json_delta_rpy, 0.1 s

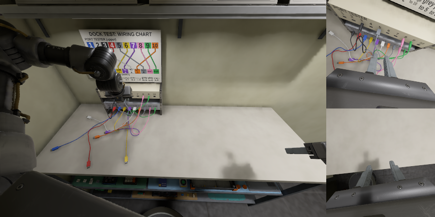R 474 -400 243, 41 14 -90, 34 -94 1, 50. L 547 368 257, 51 21 -83, 38 -93 0, 19. Base. Camera 130 22 656, 70 21 -69, 29 -96 0

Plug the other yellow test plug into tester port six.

{"base": {"forward": 0.0, "left": 0.0, "turn_left": 2.3}}
